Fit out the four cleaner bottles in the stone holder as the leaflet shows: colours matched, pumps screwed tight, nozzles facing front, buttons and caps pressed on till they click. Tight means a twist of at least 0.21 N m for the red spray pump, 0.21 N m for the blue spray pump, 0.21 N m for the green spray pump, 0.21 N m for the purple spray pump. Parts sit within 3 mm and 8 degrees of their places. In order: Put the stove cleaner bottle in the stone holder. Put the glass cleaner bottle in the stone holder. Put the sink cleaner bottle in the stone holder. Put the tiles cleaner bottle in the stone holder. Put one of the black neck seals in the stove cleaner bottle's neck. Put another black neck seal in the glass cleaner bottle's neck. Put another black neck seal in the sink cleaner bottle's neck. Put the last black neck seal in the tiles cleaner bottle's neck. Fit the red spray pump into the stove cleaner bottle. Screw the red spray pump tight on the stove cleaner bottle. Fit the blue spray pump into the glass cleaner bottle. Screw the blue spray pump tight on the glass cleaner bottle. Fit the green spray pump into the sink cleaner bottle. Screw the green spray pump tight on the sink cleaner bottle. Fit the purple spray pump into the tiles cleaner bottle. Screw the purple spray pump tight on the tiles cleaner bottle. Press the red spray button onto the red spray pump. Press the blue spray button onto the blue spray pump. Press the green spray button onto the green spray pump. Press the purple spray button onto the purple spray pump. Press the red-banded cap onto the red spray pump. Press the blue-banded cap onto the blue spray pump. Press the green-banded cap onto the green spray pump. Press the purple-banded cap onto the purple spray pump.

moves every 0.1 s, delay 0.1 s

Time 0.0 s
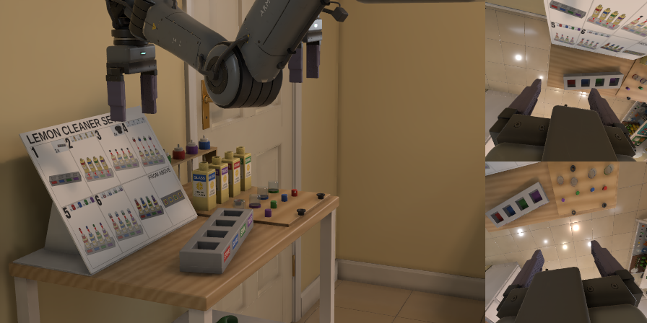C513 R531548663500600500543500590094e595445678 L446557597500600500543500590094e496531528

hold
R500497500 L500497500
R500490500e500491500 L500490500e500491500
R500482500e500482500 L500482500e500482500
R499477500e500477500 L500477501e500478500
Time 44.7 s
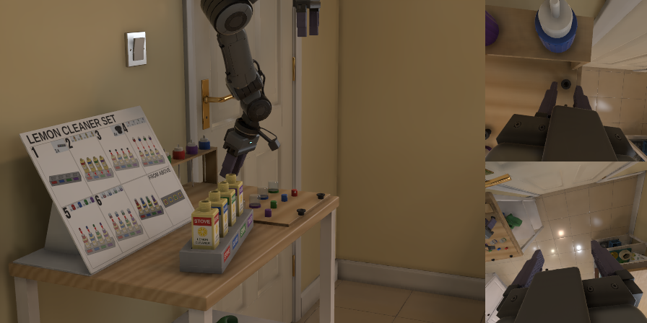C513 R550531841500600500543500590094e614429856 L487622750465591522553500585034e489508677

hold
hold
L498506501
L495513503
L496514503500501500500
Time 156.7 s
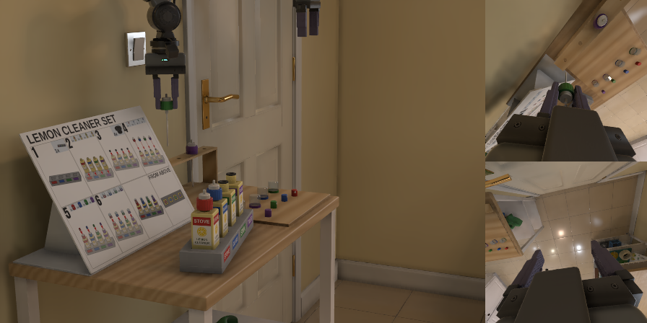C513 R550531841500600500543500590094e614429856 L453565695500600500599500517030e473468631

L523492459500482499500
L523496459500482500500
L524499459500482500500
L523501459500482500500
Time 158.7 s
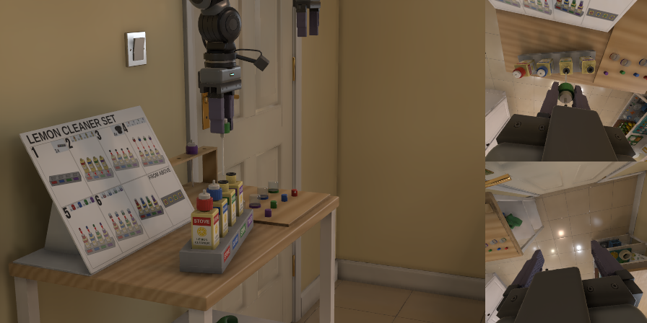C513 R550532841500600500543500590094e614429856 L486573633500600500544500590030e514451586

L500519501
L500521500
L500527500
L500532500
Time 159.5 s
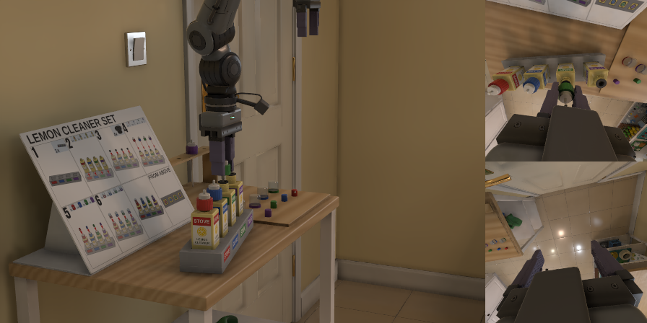C513 R550531841500600500543500590094e614429856 L486595633500600500544500590030e503464593

L499511500
L500510500
L500506500
hold
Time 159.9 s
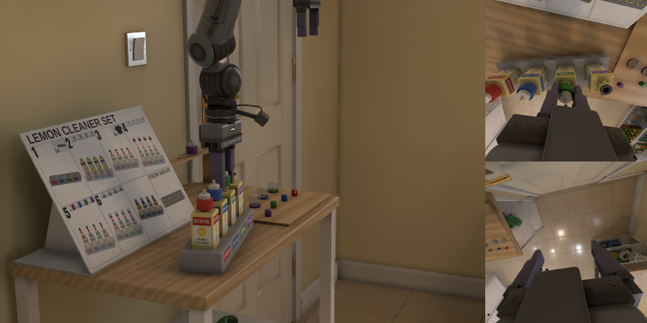C513 R550532841500600500543500590094e614429856 L486599633500600500544500590030e501465595

hold
L500502500500522500500
L500502500500544500500
L500502500500551500500
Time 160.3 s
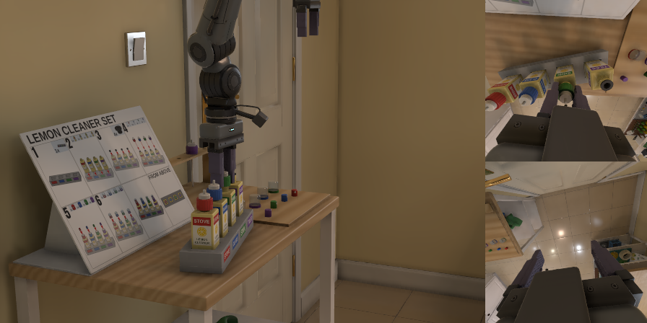C513 R550532841500600500543500590094e614429856 L486599633500600500570500571030e501465595

L500502500500551500500
L500502500500552500500
L500502500500552501500
L500502500500552501500
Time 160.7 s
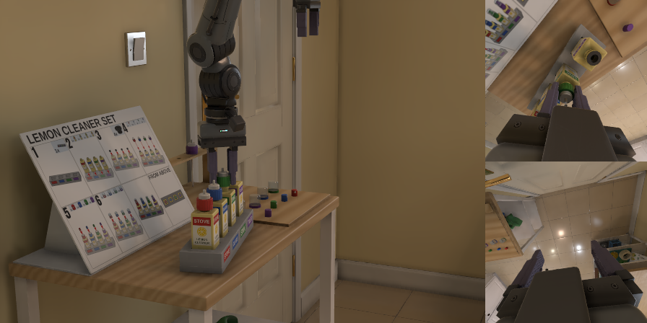C513 R550532841500600500543500590094e614429856 L486599633500600500600500501030e501465595

L499502500500552501500e496500503
L499502500500551500500
L499502500500551501500
L499502500500552501500
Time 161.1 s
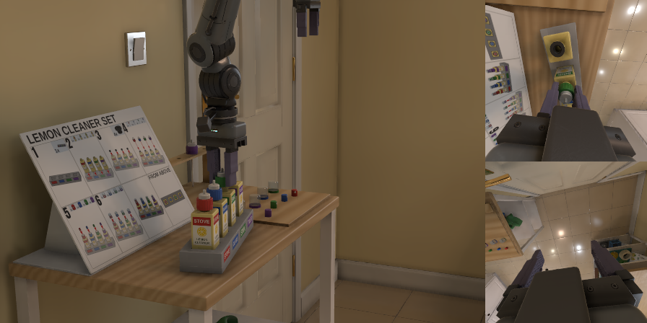C513 R550532841500600500543500590094e614429856 L486599633500600500572500431030e500465596

L499502501500552501500
L499502501500551501500
L499502501501551501500
L499502501501552500500e496500503
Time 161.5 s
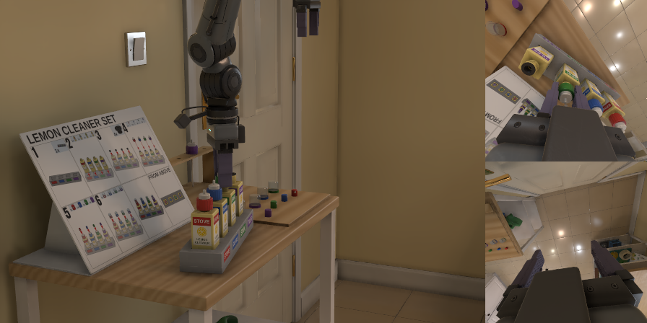C513 R550532841500600500543500590094e614429856 L486599633500600500503500400030e500465596

L499502501501552501500
L499502501501552501500
L499502501501552501500
L499502502500552500500
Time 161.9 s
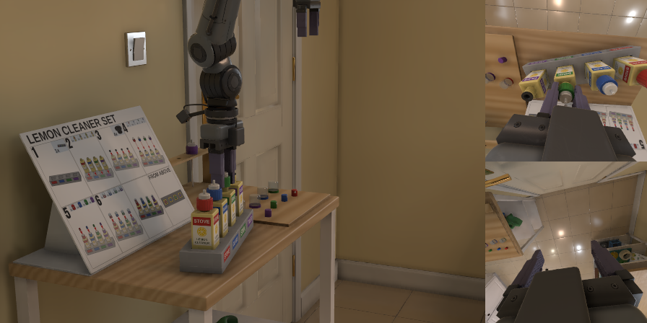C513 R550532841500600500543500590094e614429856 L486599633500600500424500435030e500464596

L499502502500551500500
L500502502501551500500
L500502501501552500500
L500502502501552500500
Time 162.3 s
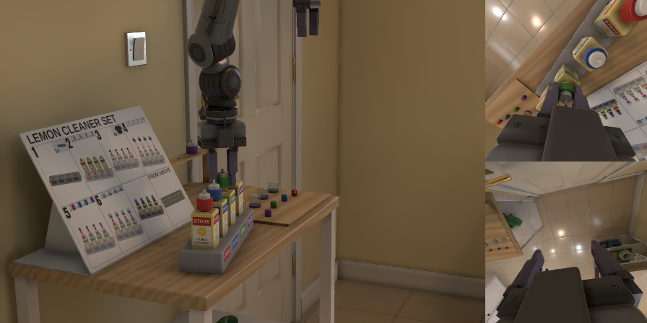C513 R550532841500600500543500590094e614429856 L486599633500600500400500506030e499464597

L500502502501548500500
L500502502500530500500
L500502502500511500500
hold
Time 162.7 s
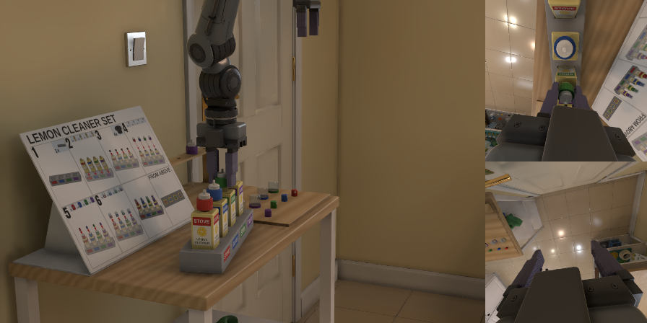C513 R550532841500600500543500590094e614429856 L486599633500600500409500542030e499464597

hold
L500500501
hold
hold
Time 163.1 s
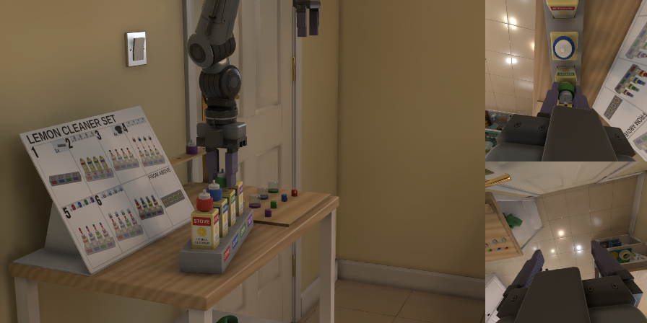C513 R550531841500600500543500590094e614429856 L486599633500600500409500542030e499464597

hold
L500500501500500500510
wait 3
L500500500500499500500
L500501500501482500500
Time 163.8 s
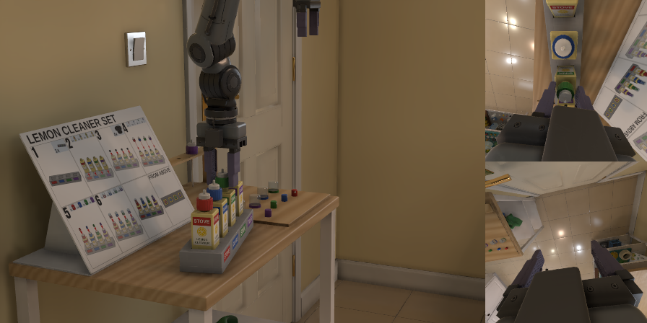C513 R550531841500600500543500590094e614429856 L486599633500600500409500541040e499464597

L500502500501461500500
L500501500500450500500
L500501500500447500500
L500500500500447500500
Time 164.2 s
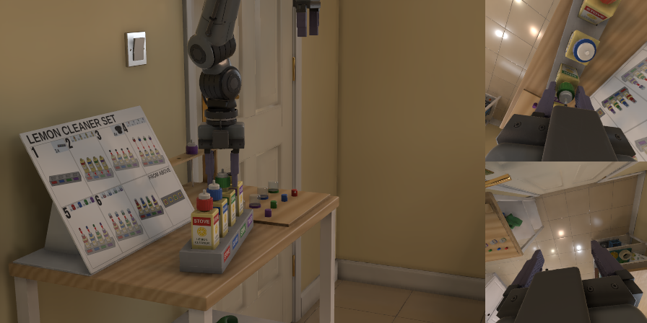C513 R550531841500600500543500590094e614429856 L486600633500600501401500484040e500465596

L500500500500447500500
L500500500500446500500
L501500499500446499500
L500500500500447499500e498499501
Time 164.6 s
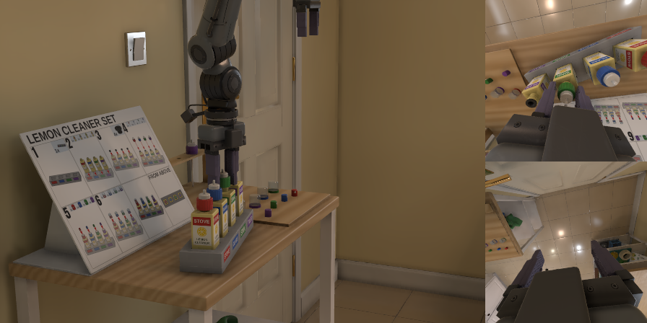C513 R550531841500600500543500590094e614429856 L486600633500600501453501412040e501466596

L500500500500447500500
L499500501500447500500
L501500499500447500500
L500500500500447500500
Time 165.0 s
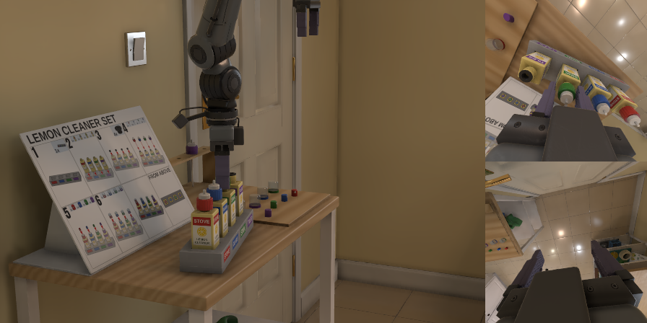C513 R550531841500600500543500590094e614429856 L486600633500600501532501405040e501466596

L500500500500447500500
L500500500500447499500
L500500500500447499500
L500500500500447500500
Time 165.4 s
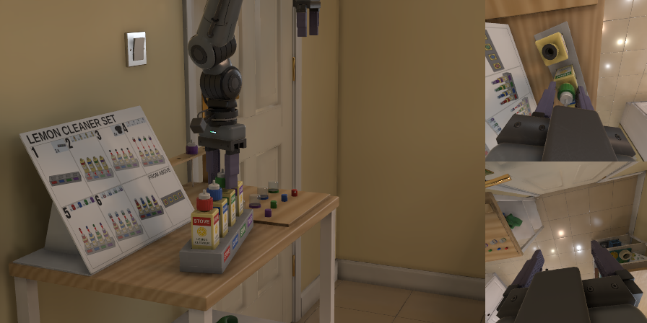C513 R550531841500600500543500590094e614429856 L486600633500600501591500458040e502466595

L500500500500447500500
L500500500500447500500e498499501
L500500500500447499500
L499500501500447500500
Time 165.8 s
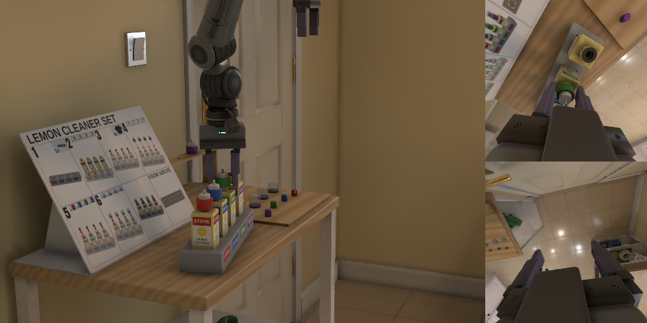C513 R550532841500600500543500590094e614429856 L486600633500600500596500527040e502466595

L500500499500447500500
L501500499500447499500
L500500500500447499500
L500500501500447500500
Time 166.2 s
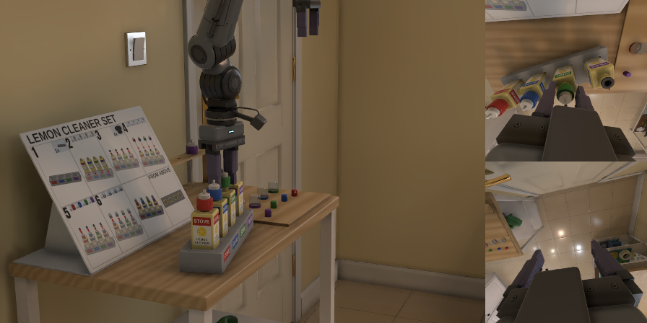C513 R550531841500600500543500590094e614429856 L486600633500600500546500589040e502467595

L500500500500447500500
L500500500500446500500
L500500500500448500500
L500500500500465500500
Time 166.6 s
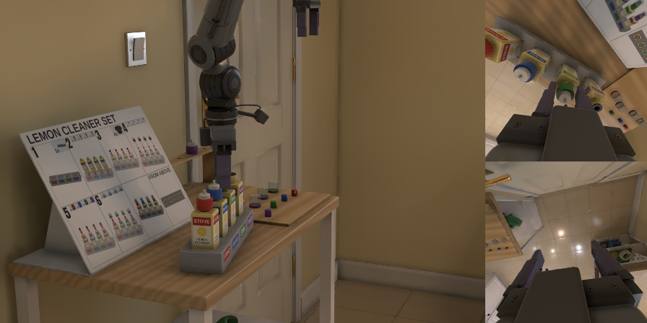C513 R550531841500600500543500590094e614429856 L486600633500600500459500591040e503467594

hold
L500500500500498500500
L500500500500500500473
hold
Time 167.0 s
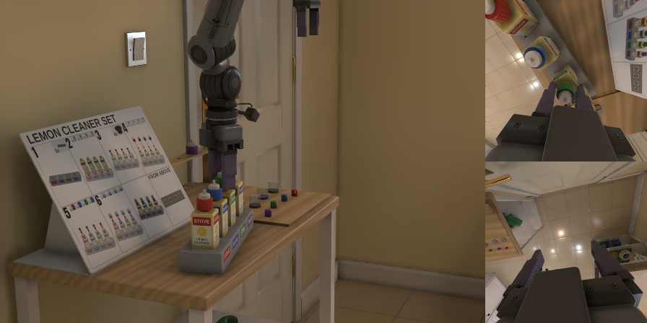C513 R550531841500600500543500590094e614429856 L486600633500600500448500585040e503467594

hold
hold
hold
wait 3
L500500500500522500500
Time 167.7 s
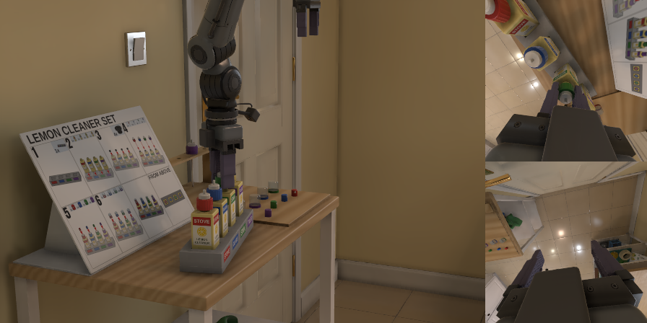C513 R550531841500600500543500590094e614429856 L486600633500600500448500585030e503467594

L500501500500545500500e496498502
L500501500500553500500
L500500501500553500500
L500501501500553500500
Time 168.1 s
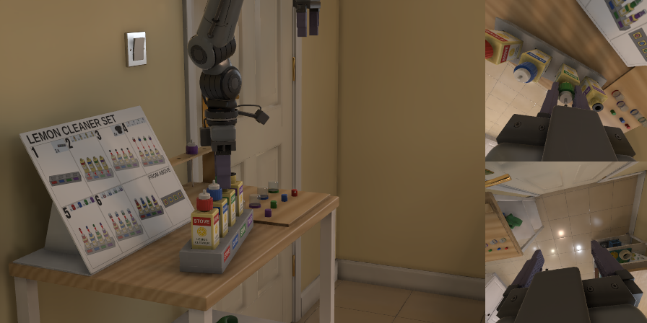C513 R550532841500600500543500590094e614429856 L486600633500600500520500598030e502467595

L500501501500552500500
L500501501500553500500
L500501501500553500500
L499501501501553500500
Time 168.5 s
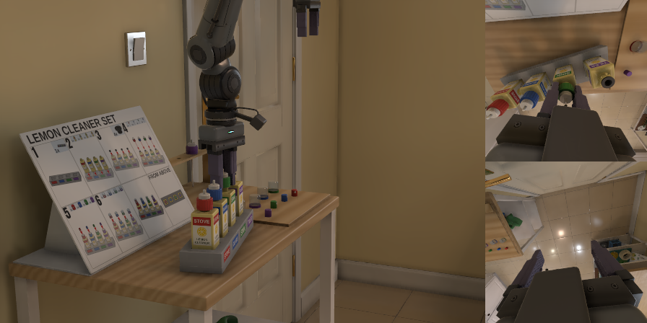C513 R550532841500600500543500590094e614429856 L486600633500600500584500554030e502467595

L499501501501553500500
L500501501501553501500e497498502
L500501501501553501500
L500501501500553500500
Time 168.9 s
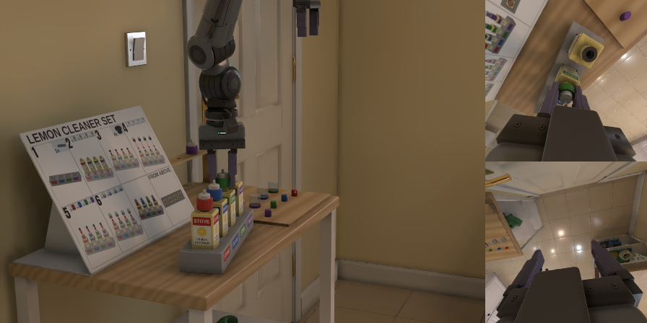C513 R550531841500600500543500590094e614428856 L486600633500600500599500486030e501466596

L500501501500553500500
L500501501501553500500
L500501501501553500500
L500501501501553501500
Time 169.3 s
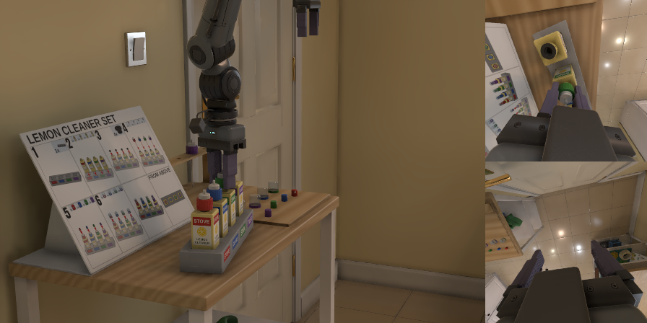C513 R550532841500600500543500590094e614429856 L486600633500600500550499413030e501466596

L500501501501552500500
L500501501501552500500
L500501501501553500500e497497501
L500501501501553500500
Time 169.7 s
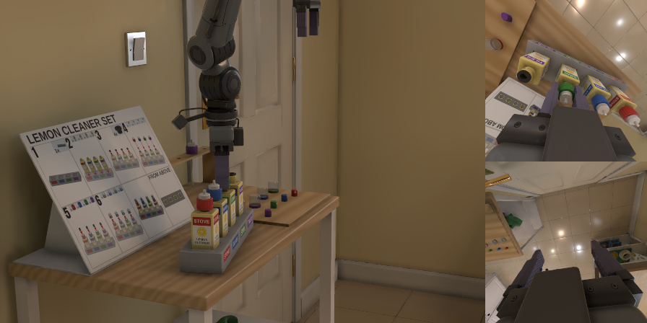C513 R550532841500600500543500590094e614429856 L486600633500600500482500402030e500466596

L500501501501553500500
L501501501501553500500
L501501501501553500500
L500501501501553500500
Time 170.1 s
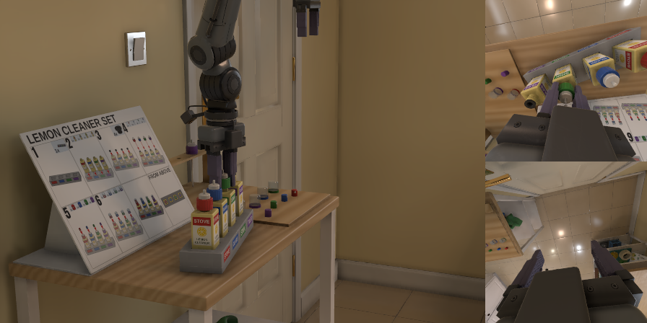C513 R550531841500600500543500590094e614429856 L486600633500600500411500454030e500466597

L500501501500553500500e496497502
L500501501500553500500
L500501501500549499500
L500500500501531499500
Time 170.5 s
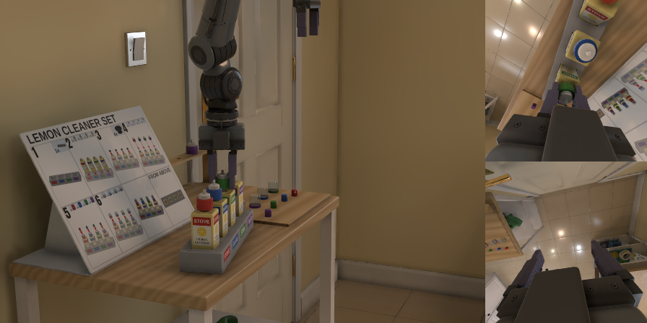C513 R550532841500600500543500590094e614429856 L486600633500600500405500530030e498465597

hold
L500500500500502500500
L500501501500500500500
hold
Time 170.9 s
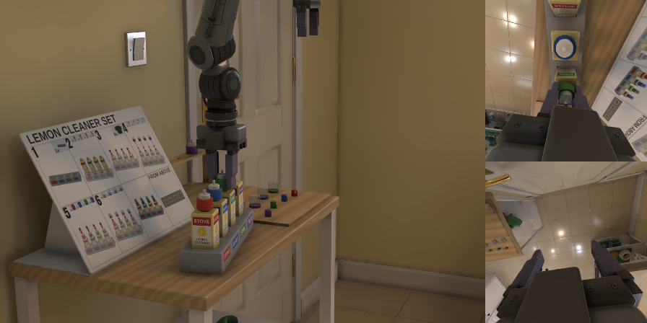C513 R550531841500600500543500590094e614429856 L486600633500600500408500539030e498465597

L500500500500500500511
hold
hold
hold
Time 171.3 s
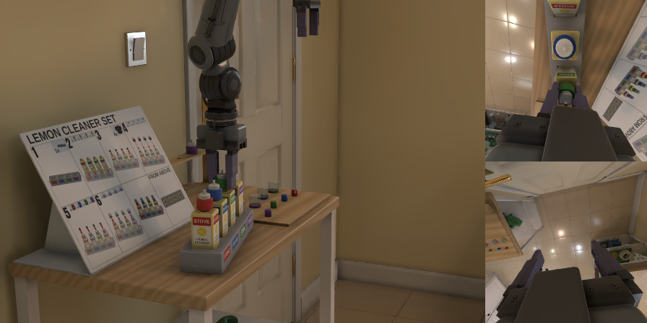C513 R550532841500600500543500590094e614429856 L486600633500600500408500540031e498465597

hold
hold
L500500500500496500500
L500500500500477500500
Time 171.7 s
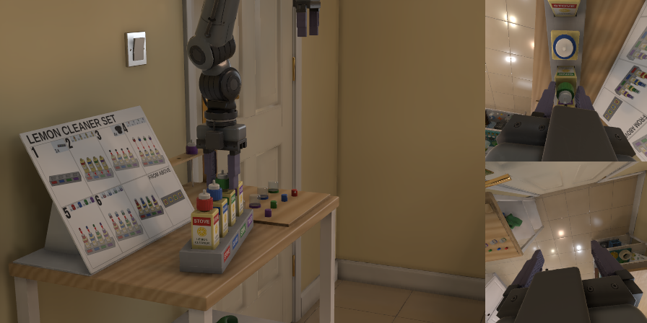C513 R550531841500600500543500590094e614429856 L486600633500600500407500537041e498465597

L500500500500458500500
L501501500500449500500
L500500500500447500500
L500500500500447500500
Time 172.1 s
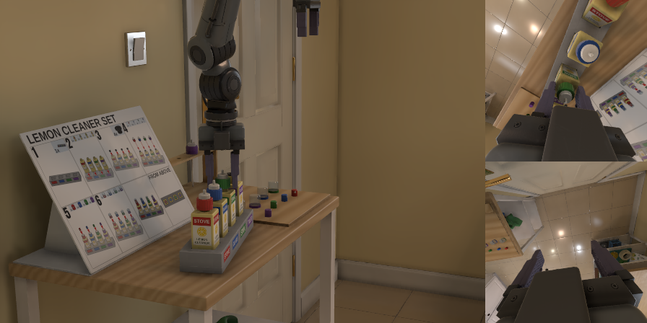C513 R550531841500600500543500590094e614429856 L486601633500600500406500467041e500466597

L500500500500447500500
L500500500500447500500e499498500
L500500500500447500500
L499500501500447500500
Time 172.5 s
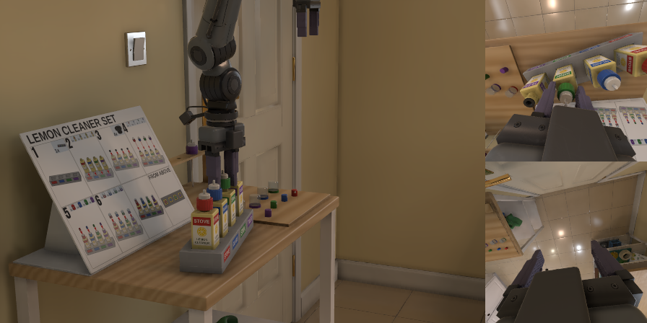C513 R550532841500600500543500590094e614429856 L486601633500600500450500413041e500466597

L501500500500447500500
L500500500500447500500
L500500500500447500500
L500500500500447500500
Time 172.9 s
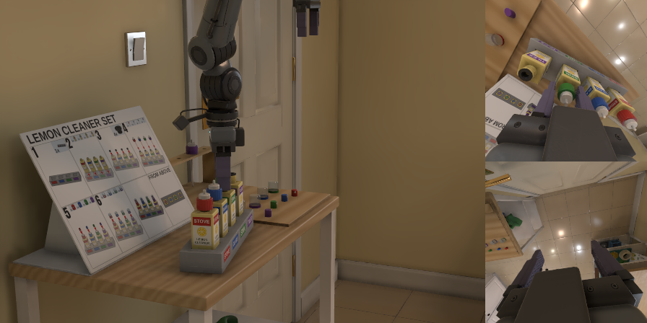C513 R550531841500600500543500590094e614429856 L486601633500600500537500407041e501466596

L500500500500447500500
L500500500500447500500
L500500500500447499500
L500500499500448499500e498499501
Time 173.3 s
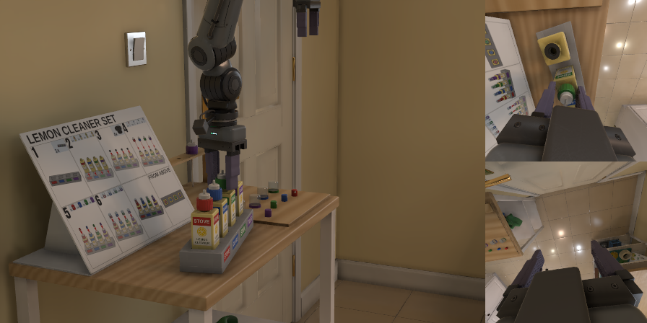C513 R550531841500600500543500590094e614429856 L486601633500600500589500454041e502467595

L499500500500448500500
L499500501500447500500
L501500500500447500500
L500500500500447500500
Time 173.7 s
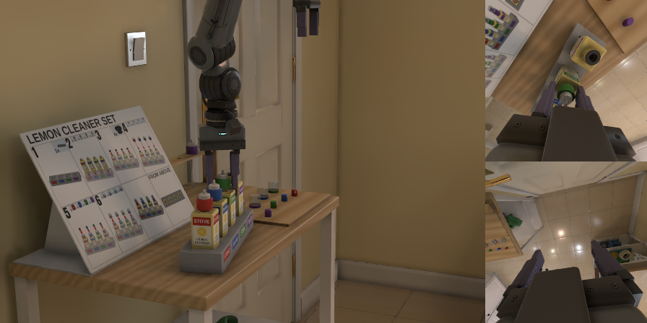C513 R550531841500600500543500590094e614429856 L486601633500600500595500533041e502467595

L500500500500447500500
L500500499500447500500
L500500499500447499500
L500500500500447499500
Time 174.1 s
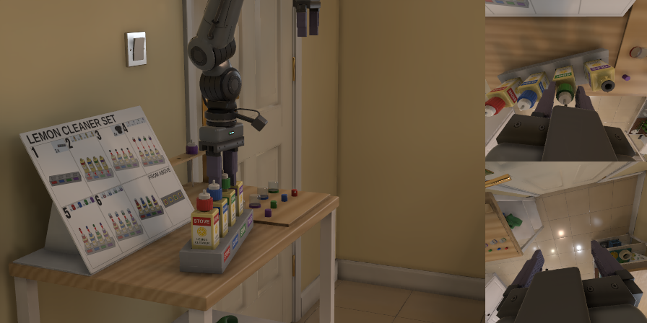C513 R550531841500600500543500590094e614429856 L486601633500600500542500591041e502467595

L500500501500447500500
L500500500500447500500e499498500
L500500500500451500500
L499500501500470500500
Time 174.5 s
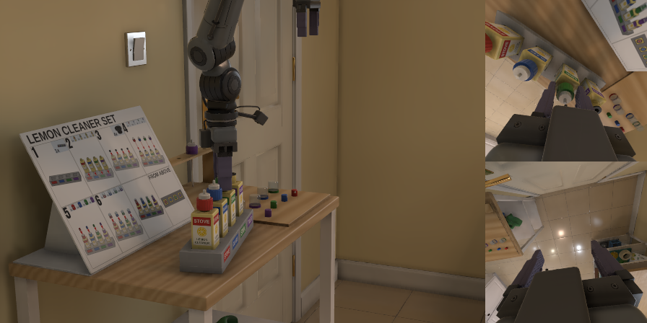C513 R550532841500600500543500590094e614429856 L486601633500600500464500593041e502467595

L502500500500489500500
hold
L500500499500500500472
hold
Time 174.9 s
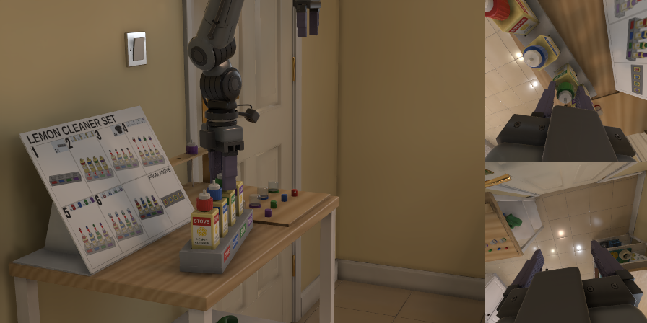C513 R550531841500600500543500590094e614429856 L486601633500600500447500585041e502467595

hold
hold
hold
hold
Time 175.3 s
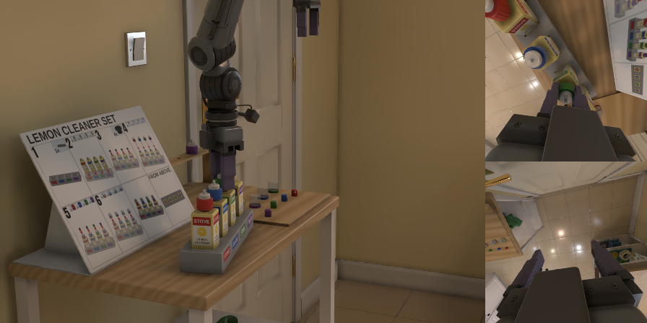C513 R550531841500600500543500590094e614429856 L486601633500600500447500585030e502467595

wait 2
L499500501500523500500
L499500501500545500500
L500500501500552500500
L500500500500553500500
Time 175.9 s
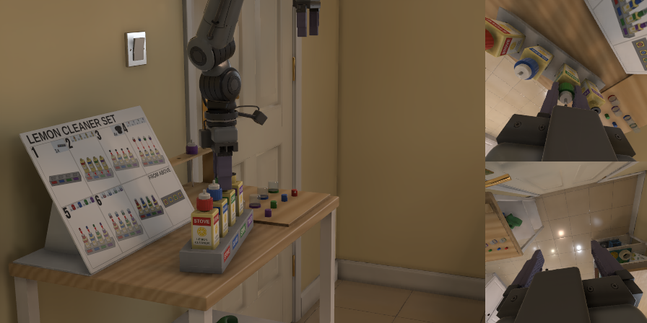C513 R550532841500600500543500590094e614429856 L486601633500600500508500600030e502468595

L500500500501553500500
L499500501501553500500
L500500501500554501500
L500500501500553501500e497499502
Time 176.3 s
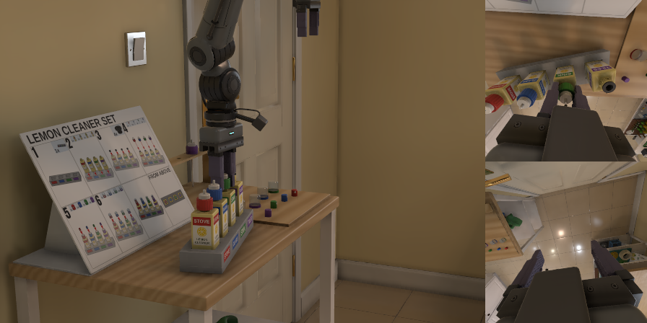C513 R550532841500600500543500590094e614429856 L486601633500600500571500570030e502468595

L499500501501553500500
L499500501501553500500
L500500501501553500500
L500500501501553500500
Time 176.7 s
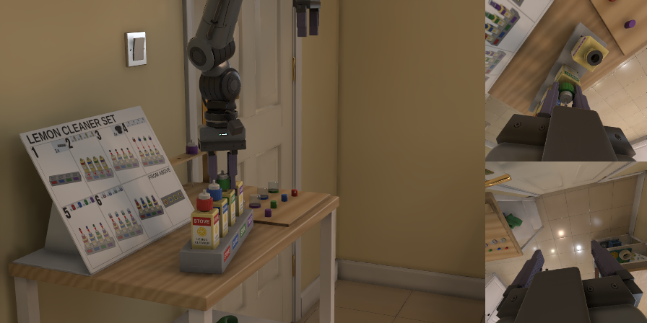C513 R550532841500600500543500590094e614429856 L486601633500600500599500487030e501467596

L500500501501553500500
L500500501501554500500e496497502
L500500501501554500500
L500500501501553500500
